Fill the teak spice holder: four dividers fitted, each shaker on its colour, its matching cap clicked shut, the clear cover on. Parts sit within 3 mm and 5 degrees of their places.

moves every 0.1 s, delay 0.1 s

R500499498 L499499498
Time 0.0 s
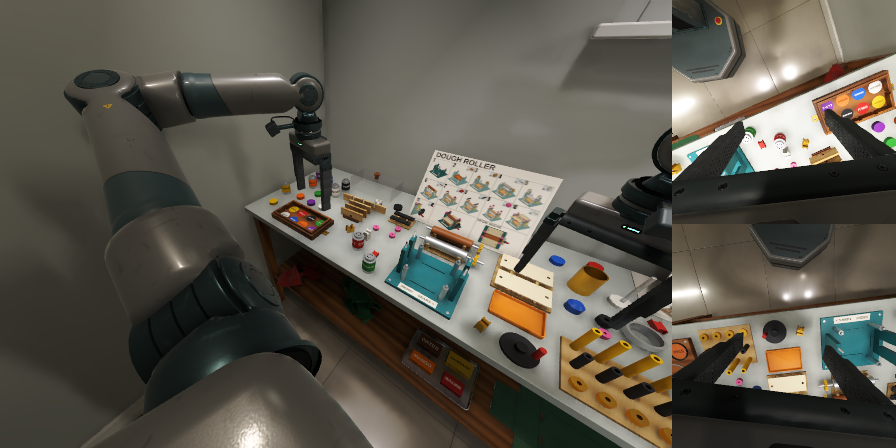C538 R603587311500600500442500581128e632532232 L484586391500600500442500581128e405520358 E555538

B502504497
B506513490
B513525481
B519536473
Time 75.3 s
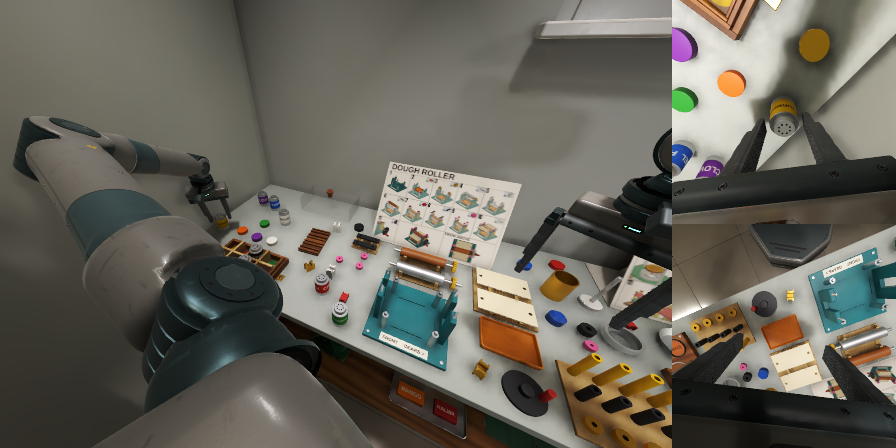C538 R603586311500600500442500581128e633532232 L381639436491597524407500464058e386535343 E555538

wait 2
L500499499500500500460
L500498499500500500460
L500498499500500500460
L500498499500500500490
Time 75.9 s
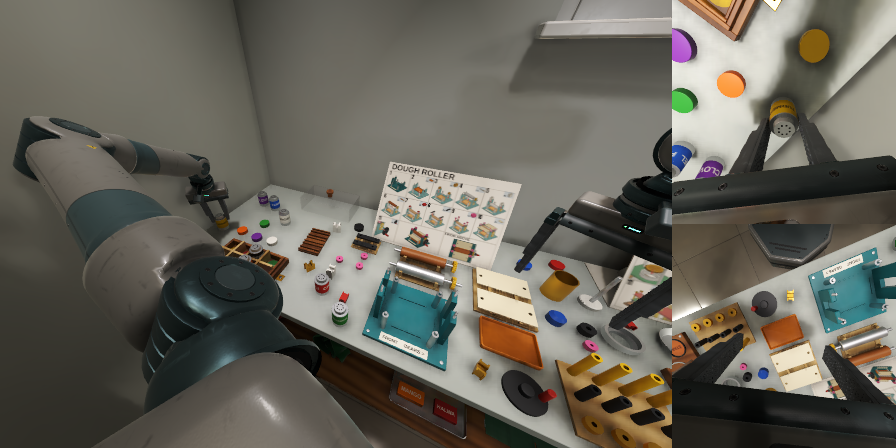C538 R603586311500600500442500581128e633532232 L381639436491597524407500464043e386535343 E555538

L500492499500500500490
L500480499500500500490
L500466498500498500500
L501453496500495500500
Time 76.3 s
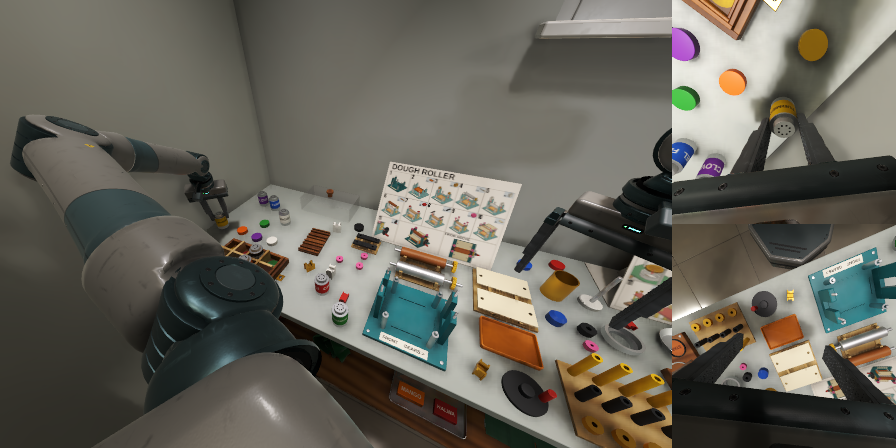C538 R603586311500600500442500581128e633532232 L381636436490597524407500464042e386534343 E555538

L506449489500491500500
L513450477500487499500
L523461464500484499500
L530474454500483499500e496465474
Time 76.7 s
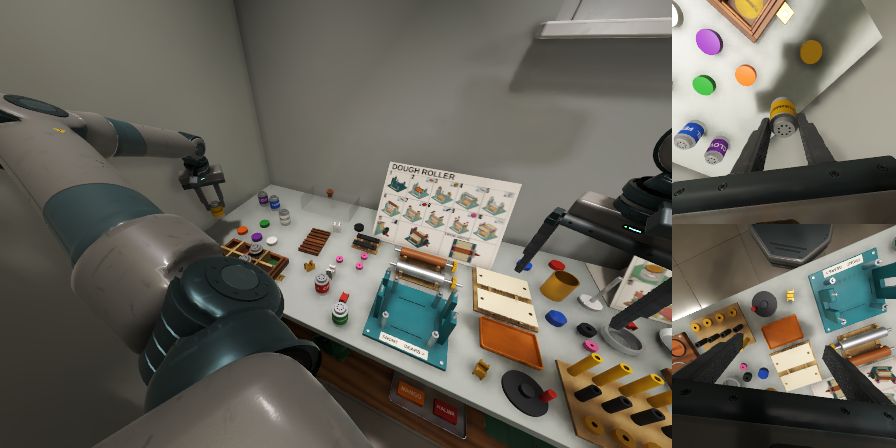C538 R603586311500600500442500581128e633532232 L384621432488597523411500454042e385526338 E555538

L535485448500483500500e498468476
L537493446500483500500e500471479
L537498445500483499500e503473483
L536502446499483499500e505476487
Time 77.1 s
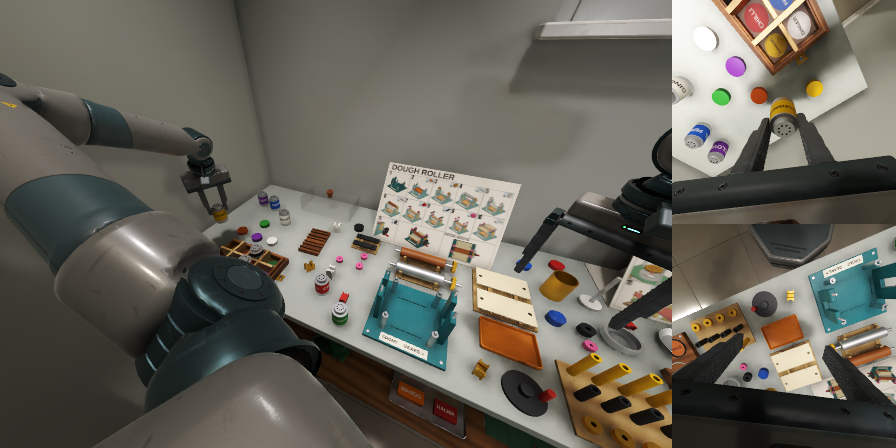C538 R603587311500600500442500581128e633532233 L395616416483596521421500438042e384514329 E555538

L533507451499484499500
L527514460499486499500
L518519472500490499500
L510522484500494499500
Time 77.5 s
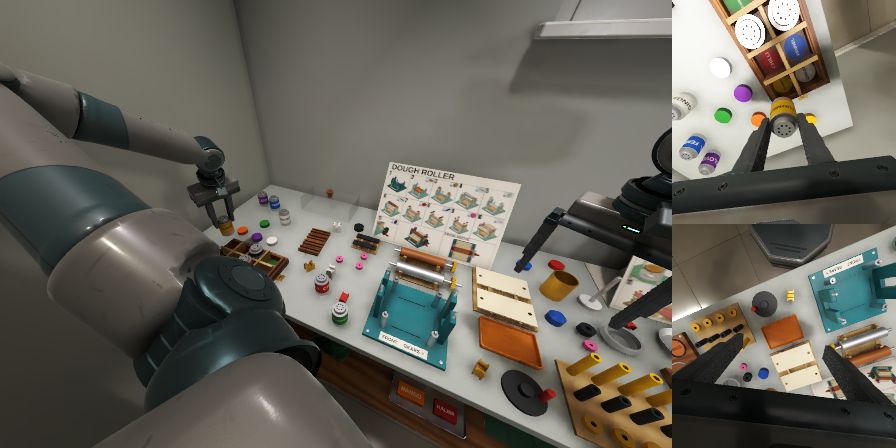C538 R603587312500600500442500581128e632532233 L405619402480596518433500425042e385507326 E555538

L504518492
L501511496
hold
hold
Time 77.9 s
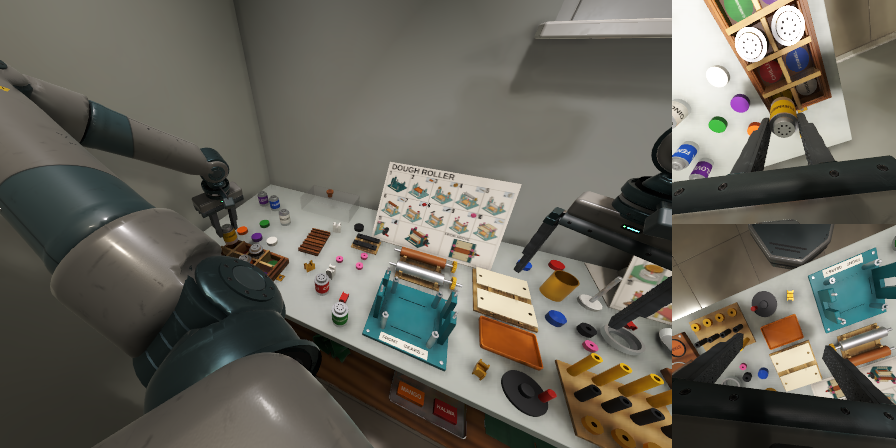C538 R603587311500600500442500581128e632532232 L406625399480597517436500423042e386508328 E555538

hold
L500499499
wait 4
L500499499
hold
hold
L500504499
L500510499500500501500
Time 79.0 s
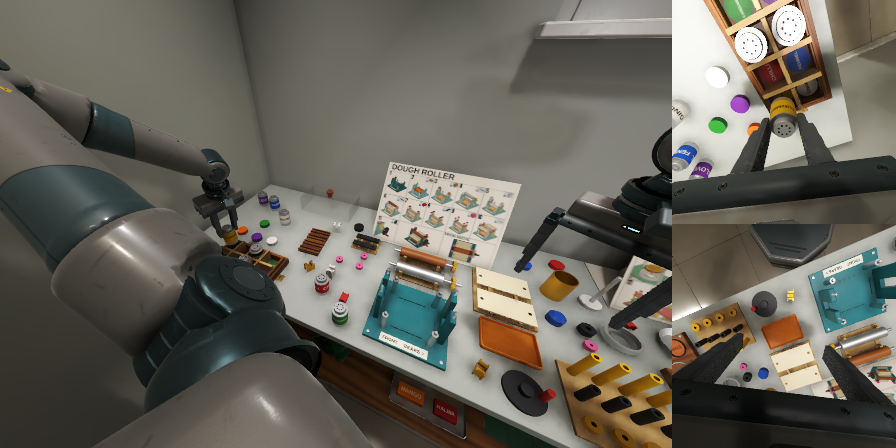C538 R603587312500600500442500581128e632532233 L406625399481597517436501423042e386508328 E555538

L500517499
L499521499
L499523499
L500521498
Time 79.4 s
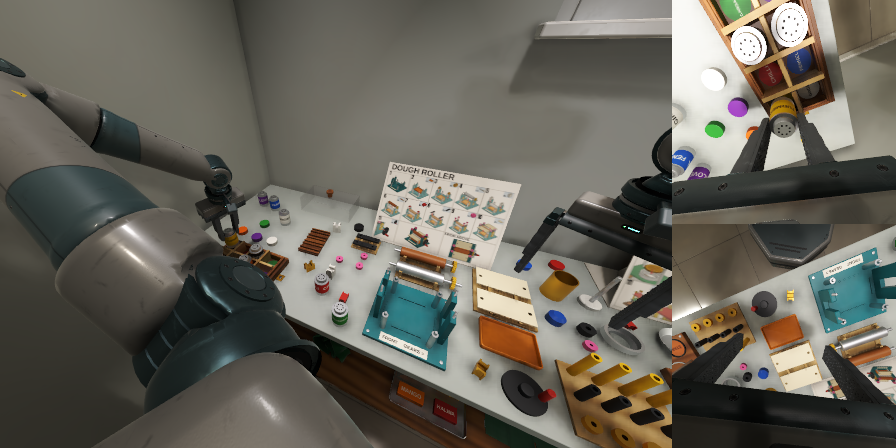C538 R603587312500600500442500581128e632532233 L406630399480596517436500423042e386511331 E555538

L500517498
L501512498
hold
hold
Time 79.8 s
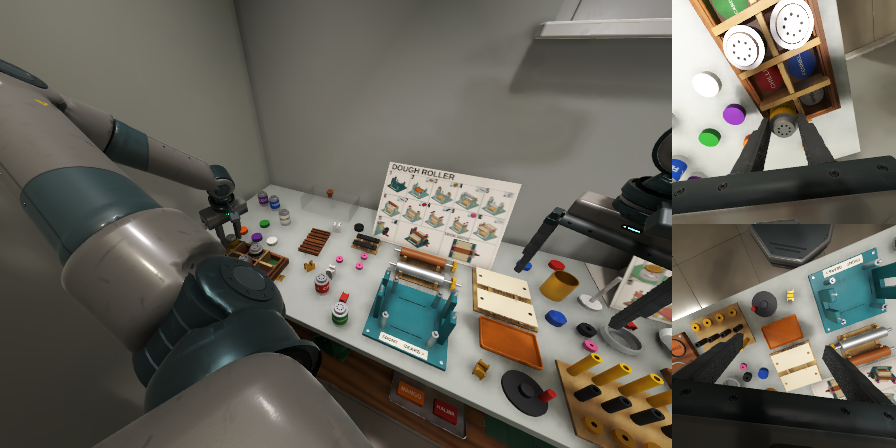C538 R603587311500600500442500581128e632532232 L406636399480596517436500423042e387514334 E555538

hold
L500501498500500500515
hold
L500500499
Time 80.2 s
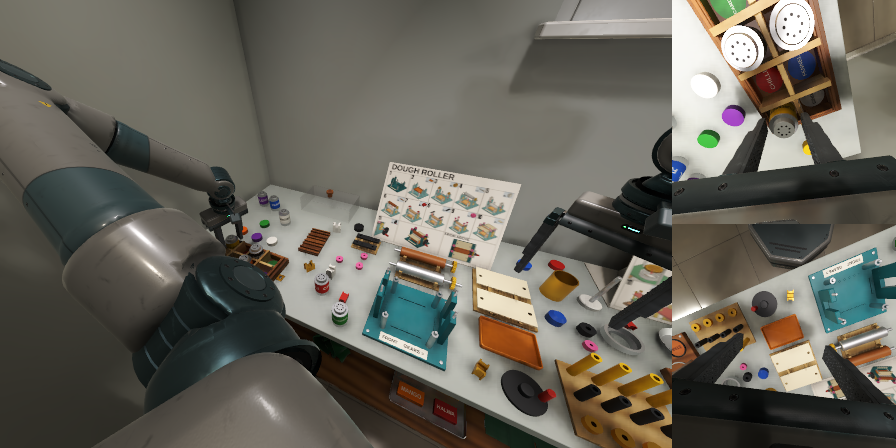C538 R603587312500600500442500581128e632532233 L406637399480596517436500423057e387514335 E555538

hold
L499496499
L499486499
L501473500e497492490
L508464507498503498500
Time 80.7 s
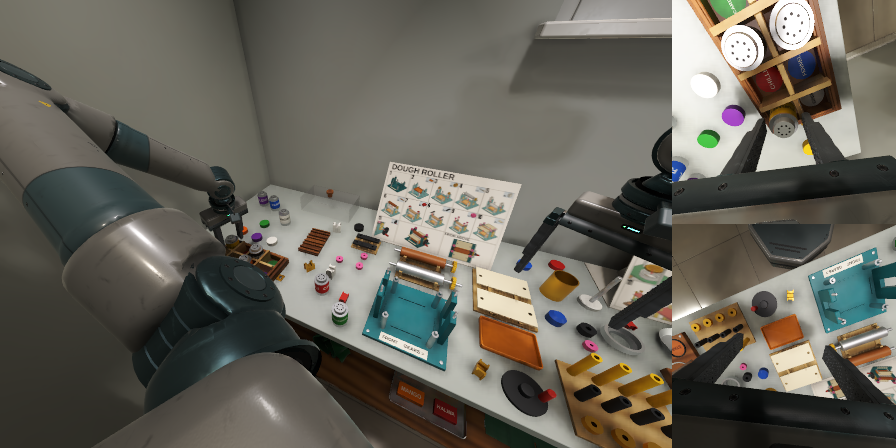C538 R603587311500600500442500581128e632532232 L406636399480596517436500423057e387513334 E555538

L517462518497507497500
L528472531495512496500
L537484541494515496500
L542495546493516495500
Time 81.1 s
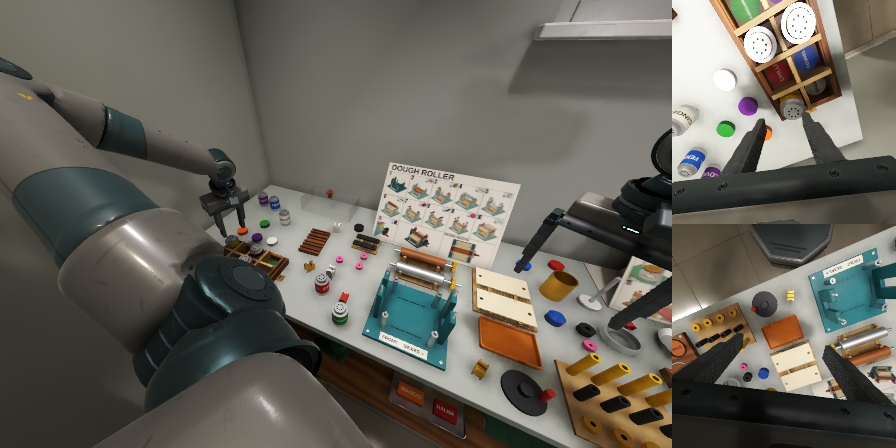C538 R603587312500600500442500581128e633532233 L411626405483597515431499427057e387512333 E555538

L544501548493517495500
L545503549493517495500
L545503548494517495500
L544503547494516495500
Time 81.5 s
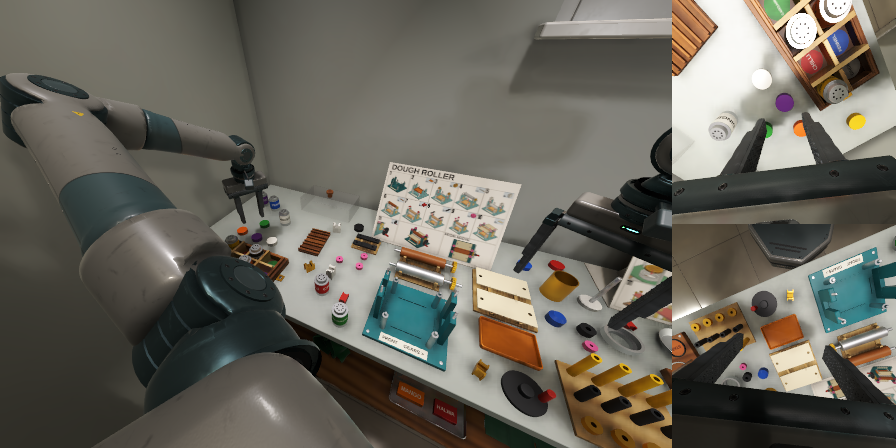C538 R603587311500600500442500581128e632532232 L425625420490599509419498442057e392522346 E555538

L542503545495515495500
L538504541495514496500
L533505535496512496500
L524507526497509497500
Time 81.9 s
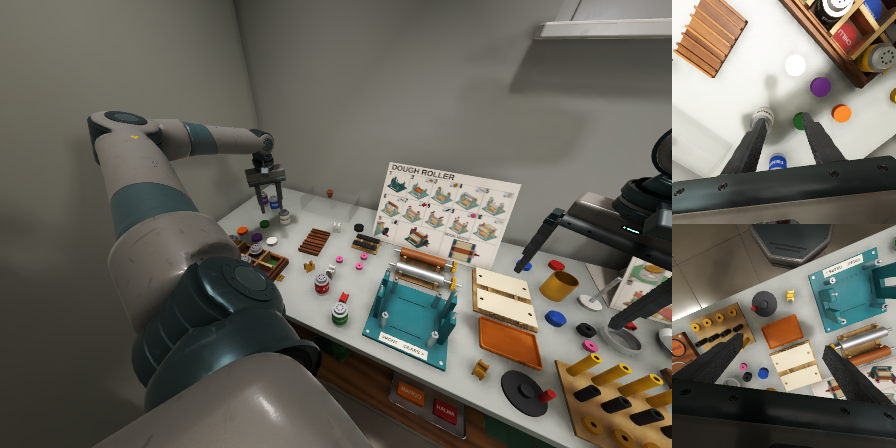C538 R603587311500600500442500581128e632532232 L438626436497600503410499457057e401537360 E555538

L516508517
L509506509500503499500
hold
hold
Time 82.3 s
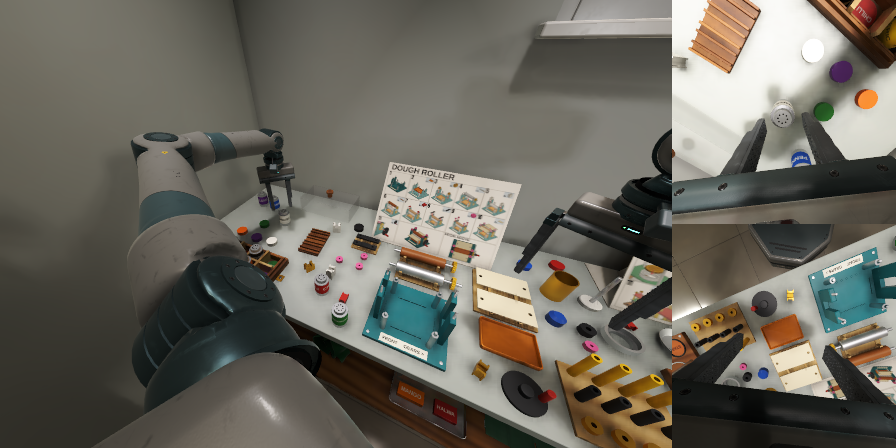C538 R603587311500600500442500581128e632532232 L445629443500600499407500464057e408547367 E555538

hold
hold
L500507498
L500515498
L500522498
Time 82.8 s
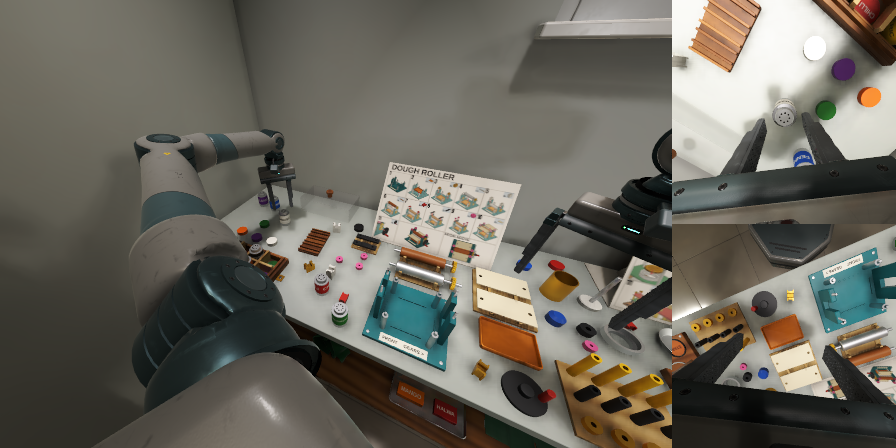C538 R603587311500600500442500581128e632532232 L445630444500600500406500465057e408548367 E555538

L500524499
L499521499
L499516498
L499509498
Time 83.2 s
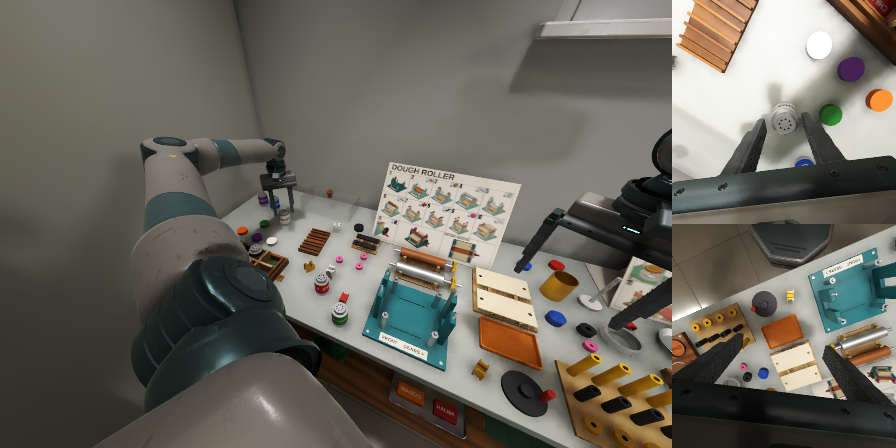C538 R603587311500600500442500581128e632532232 L446638443500600500406500465057e410550368 E555538

hold
hold
L500499499
hold
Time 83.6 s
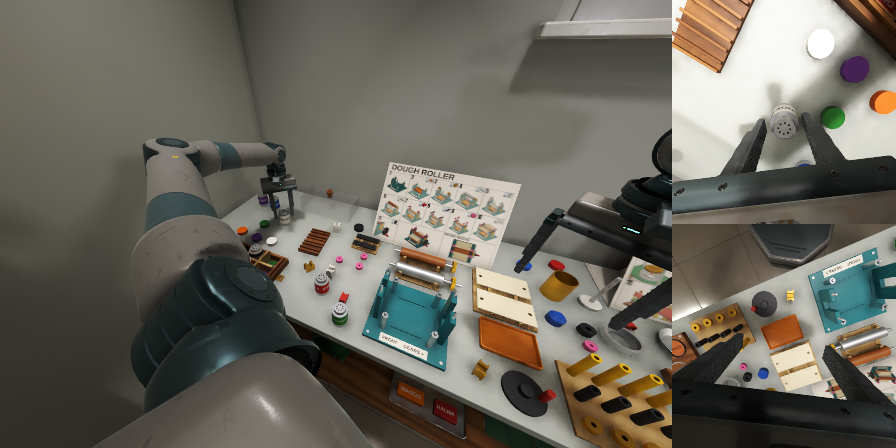C538 R603587311500600500442500581128e632532232 L445640443500600500406500465057e410550368 E555538

hold
L500498499500500501460
L500498499500500501460
L500499499500500500460
L500499498500500500490
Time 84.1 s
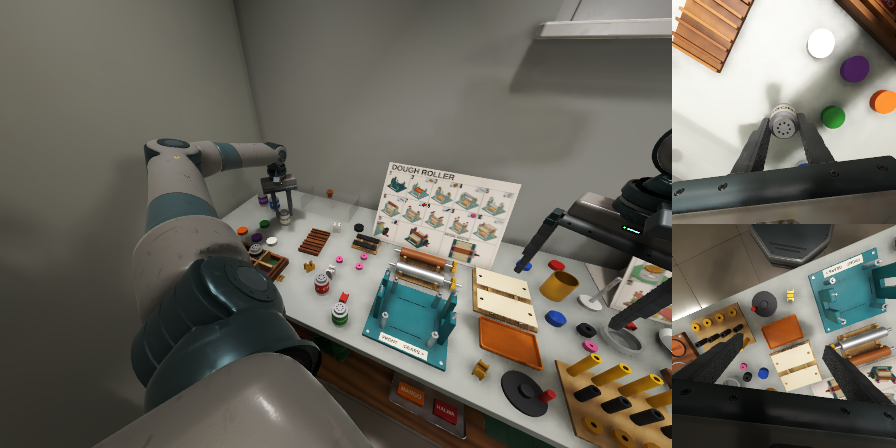C538 R603587311500600500442500581128e632532232 L445640443500600500406500465042e410551369 E555538

L500491498500500500490
L500478498500500500490
L498461498
L497448495
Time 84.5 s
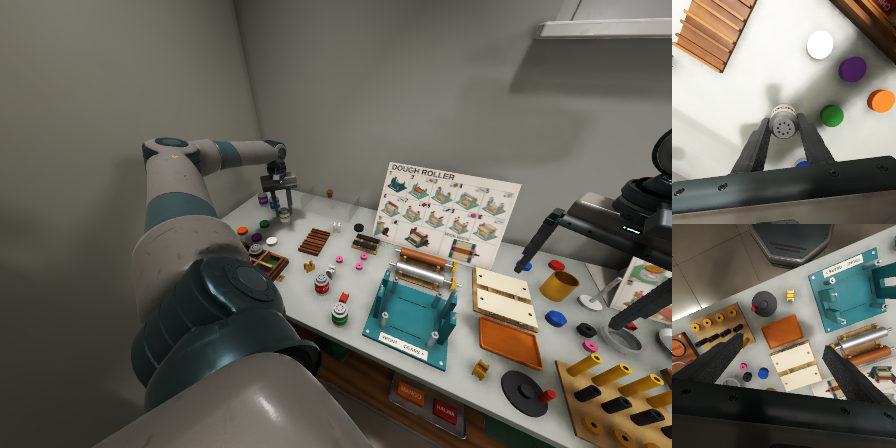C538 R603587311500600500442500581128e632532232 L446637443500600500406500465042e410550368 E555538

L490444486
L480449473e477469479
L469460460e468460467
L462474450e464457459
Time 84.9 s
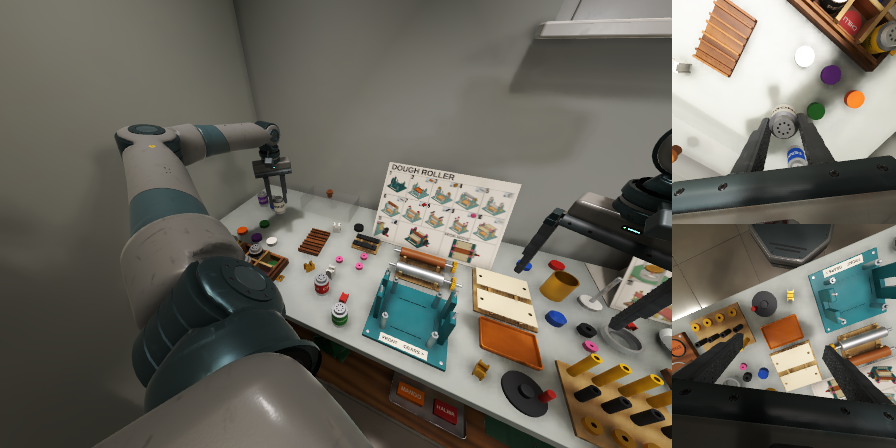C538 R603587311500600500442500581128e632532232 L442620439499600500406499465042e405542364 E555538

L458485444e464458454
L456492442
L456494441
L456495441
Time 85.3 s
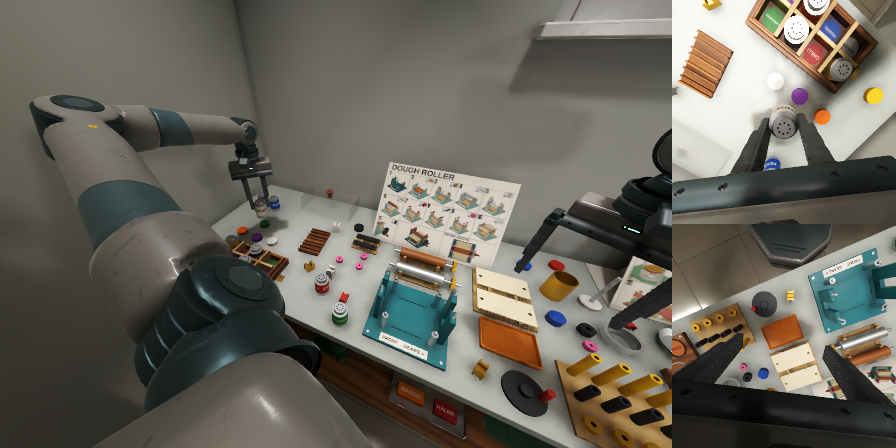C538 R603587311500600500442500581128e633532232 L428615422499600501406500465042e393528349 E555538

L456495441
L456495441
L456497441
L457501443
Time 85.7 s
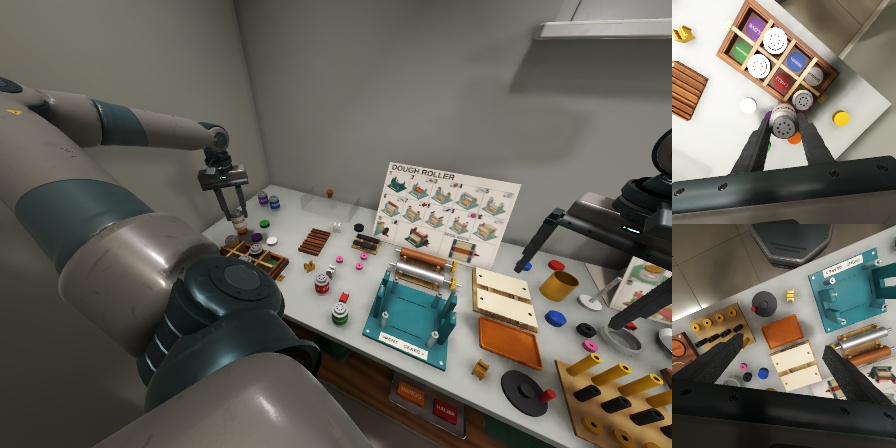C538 R603587311500600500442500581128e633532232 L414614403500600501406500465042e383517331 E555538

L463509450e483493456
L472520462e487503471
L482527475
L491529487
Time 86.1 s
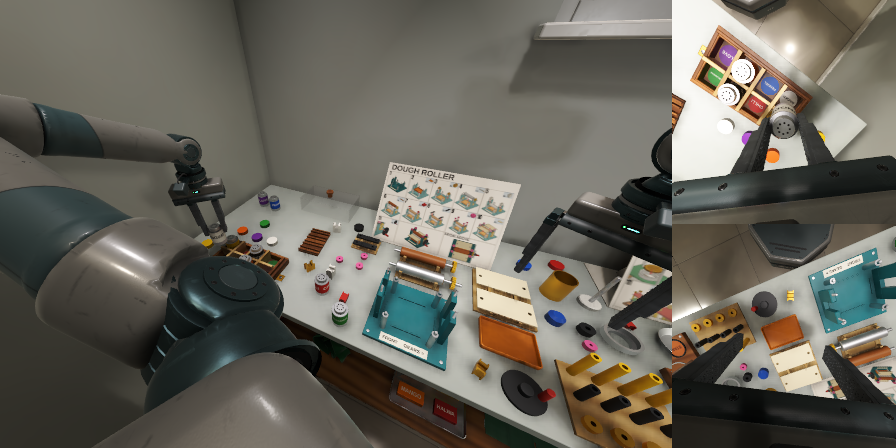C538 R603587312500600500442500581128e633532233 L403618388500600500406500465042e377514316 E555538

L496522494
L499513497
hold
L500500499
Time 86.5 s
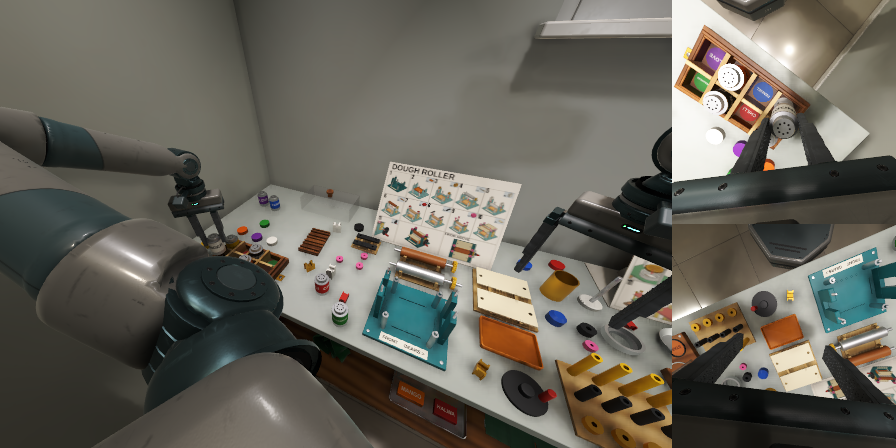C538 R603587312500600500442500581128e633532233 L401625386500600500406500465042e376516315 E555538

hold
hold
L500505499
L500512499501500500500
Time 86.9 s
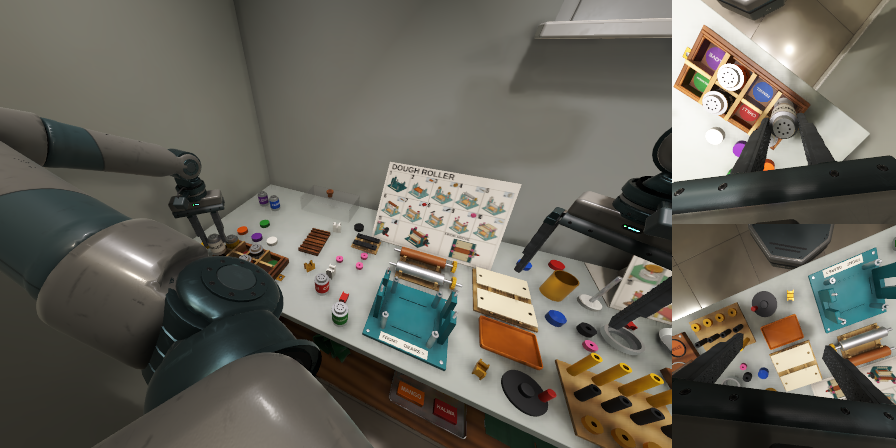C538 R603586312500600500442500581128e633532233 L401625386500600500406500465042e376517316 E555538

L500518499
L500521499
L500522499
L500521498
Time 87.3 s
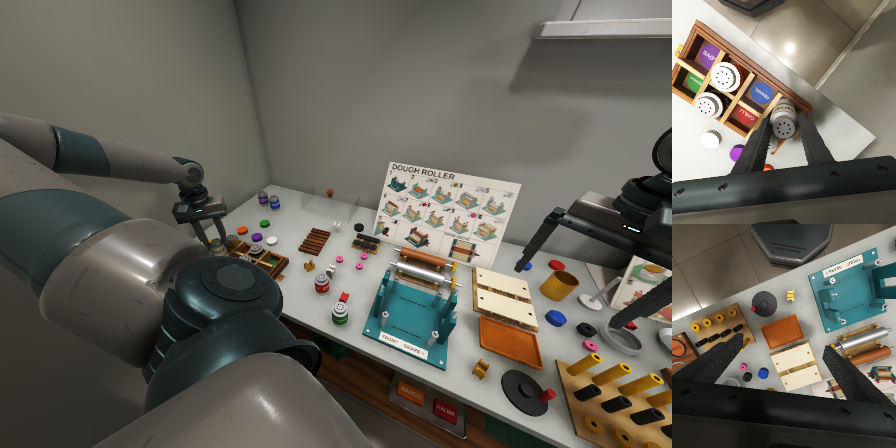C538 R603586312500600500442500581128e633532233 L401632386500600500406500465042e376518318 E555538

L500517499
L500512498
hold
hold
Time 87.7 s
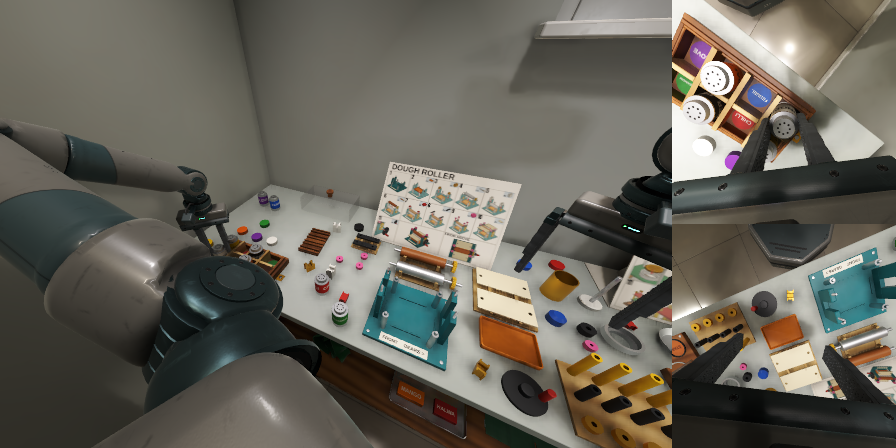C538 R603586312500600500442500581128e633532233 L401637386500600500406500465042e377521320 E555538

L500500499
hold
hold
L500500499500500500516
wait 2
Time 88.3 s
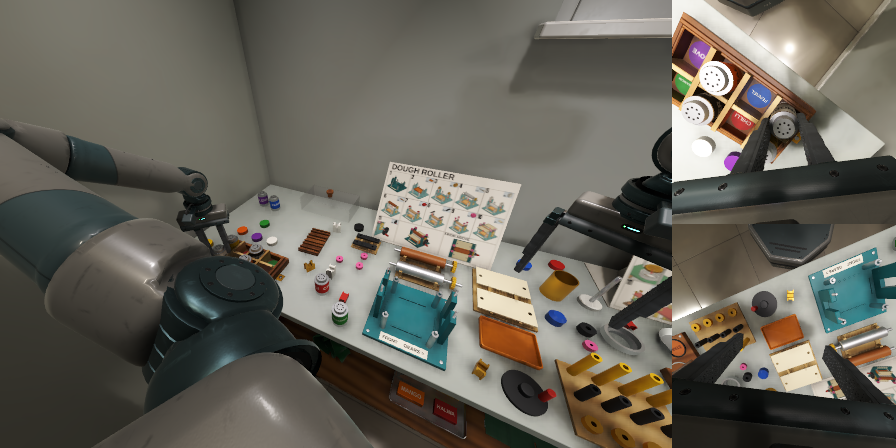C538 R603586312500600500442500581128e632532233 L401638386500600500406500465051e376521321 E555538

hold
L500492499
L499480499
L500468505501501500500e498493491
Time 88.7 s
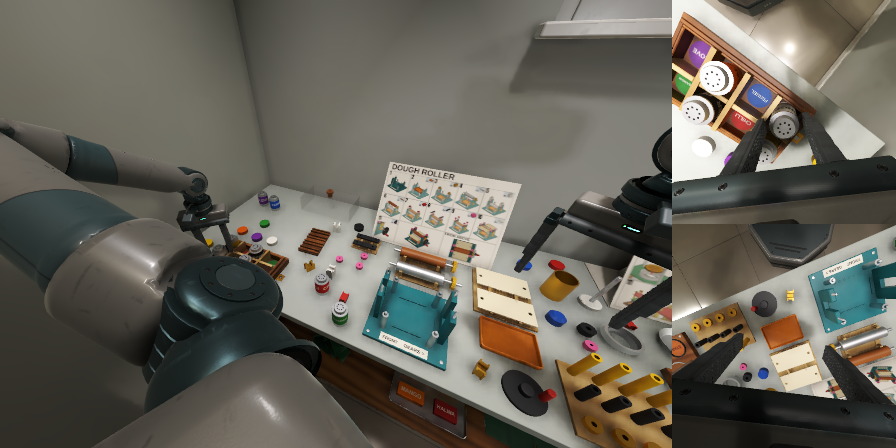C538 R603586312500600500442500581128e633532233 L401637386500600500406500465058e377521321 E555538

L502461516503503500500
L504464532506506500500
L506475549508509500500
L507487561510510501500
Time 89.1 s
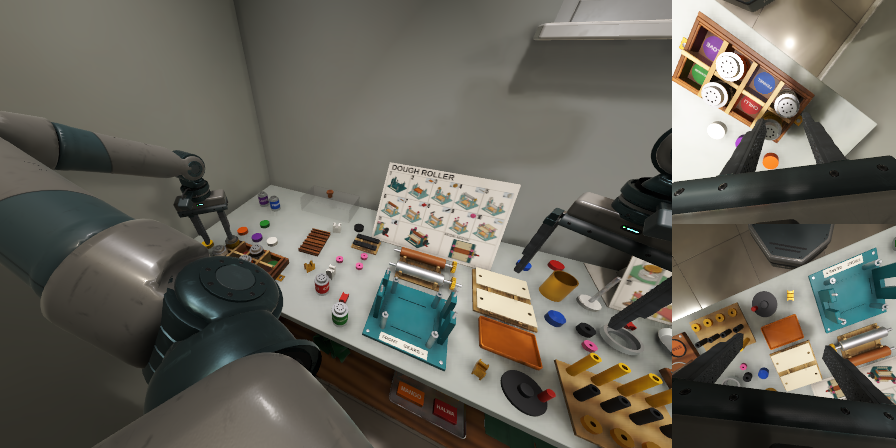C538 R603587312500600500442500581128e633532233 L402626393500600504405501469058e376519319 E555538

L508495567510510501500
L508499569511510501500
L508500569511510501500
L508500569511511501500
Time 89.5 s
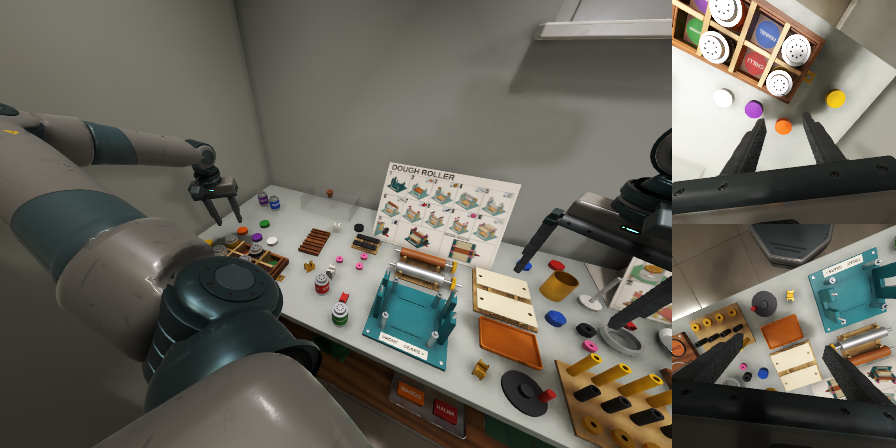C538 R603587312500600500442500581128e633532232 L405625415500599515402503480058e379524328 E555538

L509500569511511501500
L509501570512511501500
L509501570512510502500
L509501570512510502500
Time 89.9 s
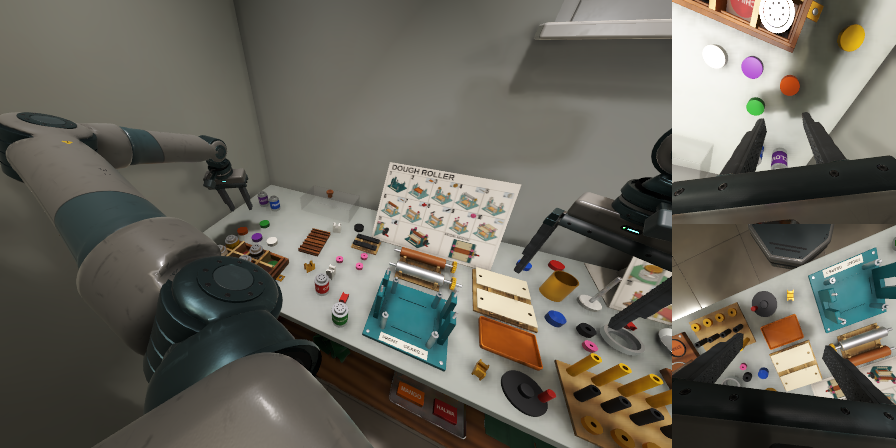C538 R603587311500600500442500581128e633532232 L407625438502597526400504493058e384532340 E555538

L509500569512510502500
L508500568511511501500
L508500567511510501500
L508500563511509501500
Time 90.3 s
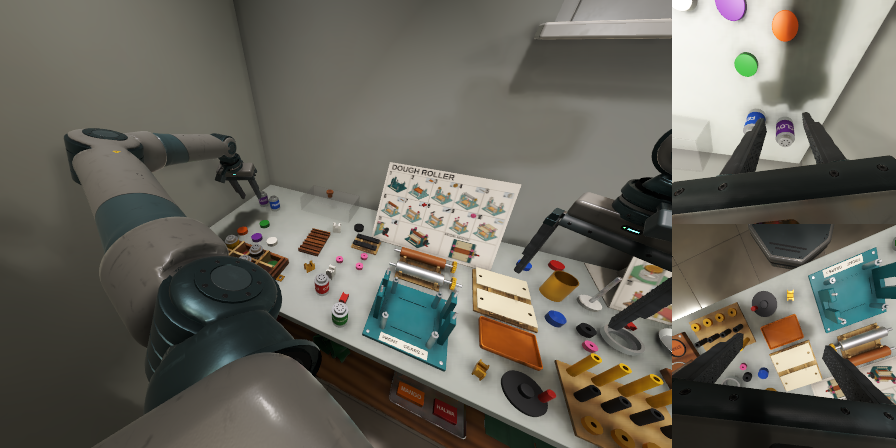C538 R603587311500600500442500581128e633532232 L410626460505593536400503505058e392541352 E555538

L507501555510508502500
L506501545508507501500
L504503533506505501500
L502504521
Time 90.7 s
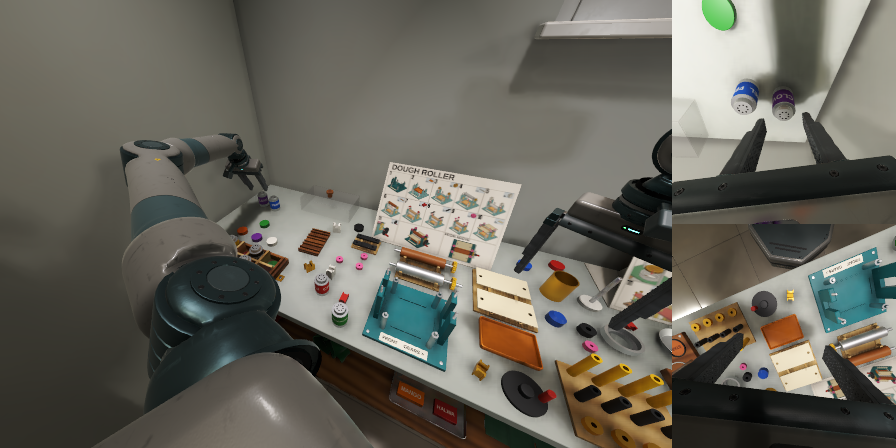C538 R603587311500600500442500581128e633532232 L413627478508589544401501515058e403550363 E555538

L501503511503501501500
L500500504
hold
hold
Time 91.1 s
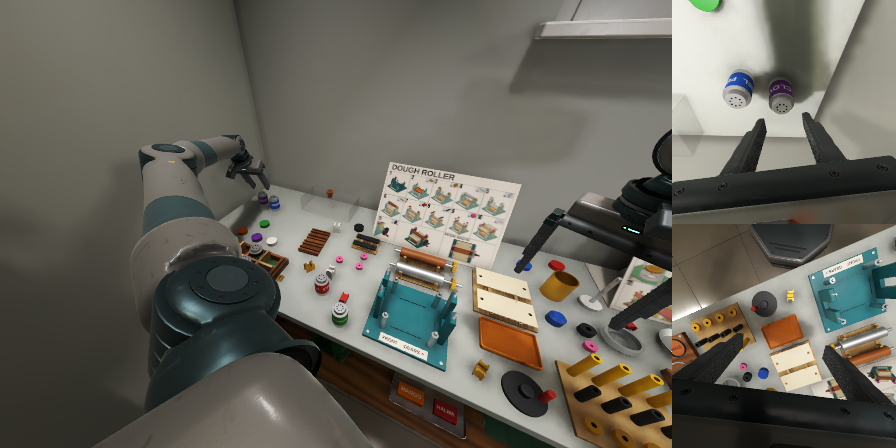C538 R603587311500600500442500581128e633532232 L413628482508588546401500517058e407553367 E555538

hold
hold
L500498498
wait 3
L501506495
L501514493
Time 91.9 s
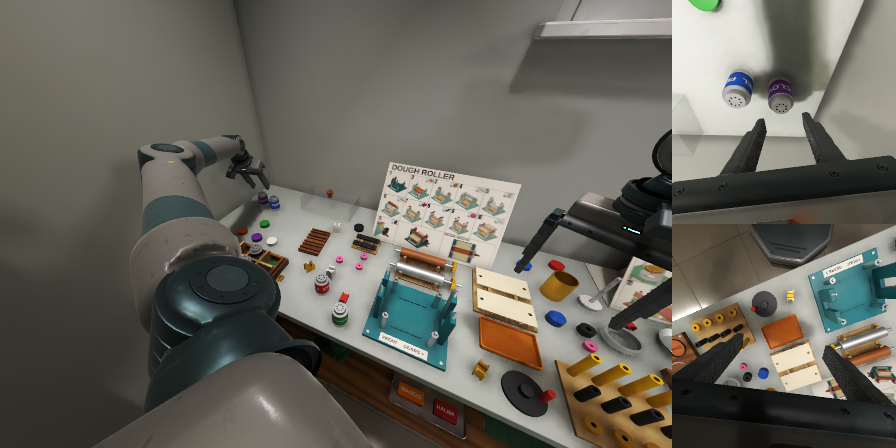C538 R603587311500600500442500581128e633532232 L413628482508588547401500516058e407553367 E555538

L500521493
L499523495
L500521497
L500516498
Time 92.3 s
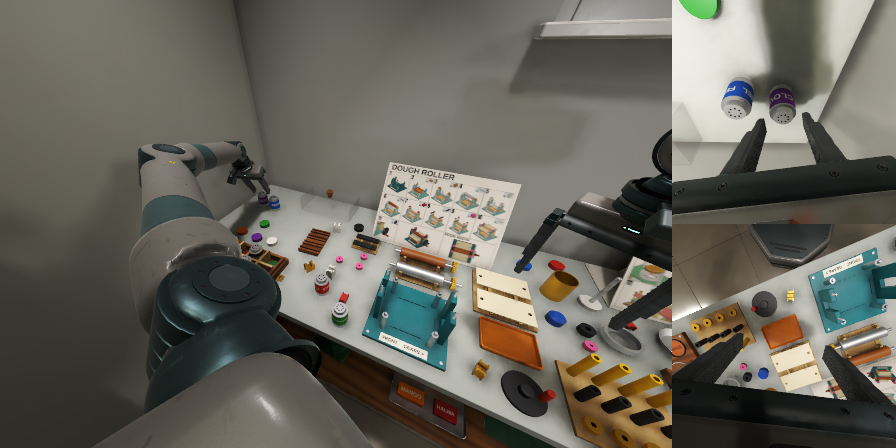C538 R603587311500600500442500581128e633532232 L413634481508588547401500516058e407553367 E555538

L500509498
hold
L500500498
hold
